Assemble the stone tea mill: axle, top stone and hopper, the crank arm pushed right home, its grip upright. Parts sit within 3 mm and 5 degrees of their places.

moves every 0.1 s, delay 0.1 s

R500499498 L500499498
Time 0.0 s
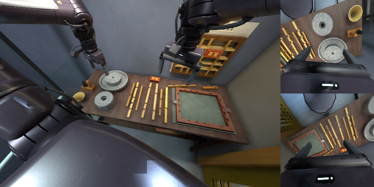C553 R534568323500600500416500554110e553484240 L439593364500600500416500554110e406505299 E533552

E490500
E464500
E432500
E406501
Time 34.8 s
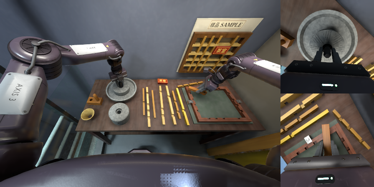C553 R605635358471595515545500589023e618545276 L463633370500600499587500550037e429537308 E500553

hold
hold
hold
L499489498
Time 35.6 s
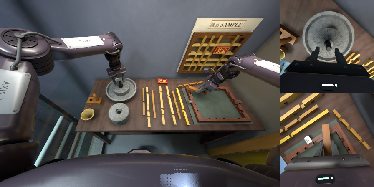C553 R605635358471595515545500589023e618545275 L462621368500600500588501548059e426532306 E500553

L496485466500522499500
L495495458500528500500
L495499452500531500500e474487483
L495501449499533500500
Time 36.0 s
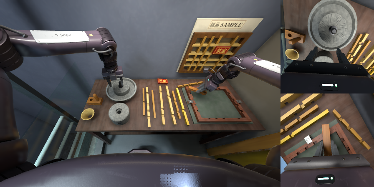C553 R605635358471595515545500589023e618545276 L461615352500600500599500514063e415524300 E500553

L495503448499533500500
L495506454500530499500
L496509462500527499500
L497516467499521500500
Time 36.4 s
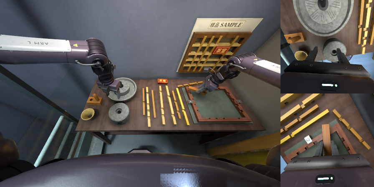C553 R605635359471595515545500589023e618545276 L459617332500600500594500467063e403521292 E500553

L497522471499514500500
L498523481500507500500
L498520493
L499512498e504503505
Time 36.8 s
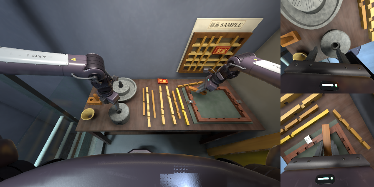C553 R605635359471595515545500589023e618545276 L458626322500600500586500450063e399524290 E500553

hold
hold
L499499499
hold
hold
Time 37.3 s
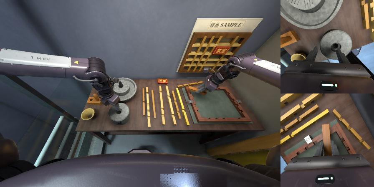C553 R605635359471595515545500589023e618545276 L458628322500600500587500450063e400524291 E500553

hold
hold
L500500500
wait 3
L499508499
